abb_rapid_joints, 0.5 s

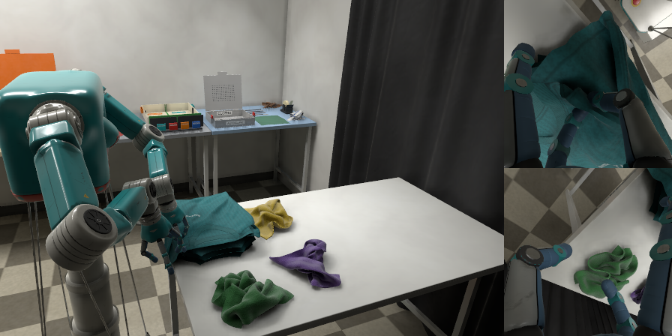R joints 11 71 -52 144 32 -78 70, 253 -303 970, 26 2 -97, 96 4 26, 50, tips 0 -32 123, 94 0 110, 0 32 123, -96 0 108. L joints 54 -4 -86 75 38 -80 97, 324 -85 876, 24 0 -97, -97 -3 -24, 1, tips 0 8 120, 76 0 122, 0 -6 119, -80 0 120. Torso joints 626. Base. Camera 168 -1213 1615, 32 86 -39, 94 -34 3
T_ROB_R: MoveAbsJ [11.2,70.8,-51.8,143.9,32.3,-78.0,70.3], vmax, fine, tool0;
T_ROB_R: g_MoveTo 50.5;
T_ROB_R: Set_thumb [0.0,-32.1,123.2];
T_ROB_R: Set_index [94.5,0.0,110.1];
T_ROB_R: Set_middle [0.0,31.8,123.0];
T_ROB_R: Set_ring [-96.4,0.0,108.3];
T_ROB_L: MoveAbsJ [53.9,-3.8,-86.3,75.3,38.0,-80.4,97.1], vmax, fine, tool0;
T_ROB_L: g_MoveTo 0.5;
T_ROB_L: Set_thumb [0.0,7.8,120.5];
T_ROB_L: Set_index [75.5,0.0,122.2];
T_ROB_L: Set_middle [0.0,-6.1,118.8];
T_ROB_L: Set_ring [-80.0,0.0,119.9];
Set_torso [625.8];
Set_base [0.0,0.0,0.0];

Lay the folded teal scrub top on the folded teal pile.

T_ROB_R: g_MoveTo 50.3;
T_ROB_R: Set_index [96.4,0.0,108.1];
T_ROB_R: Set_middle [0.0,32.2,122.9];
T_ROB_R: Set_ring [-96.5,0.0,108.2];
T_ROB_L: MoveAbsJ [55.3,-2.2,-84.4,79.3,39.1,-83.2,97.3], vmax, fine, tool0;
T_ROB_L: g_MoveTo 0.0;
T_ROB_L: Set_thumb [0.0,-9.2,108.4];
T_ROB_L: Set_index [75.3,0.0,122.4];
T_ROB_L: Set_middle [0.0,17.4,100.3];
T_ROB_L: Set_ring [-75.8,0.0,122.0];
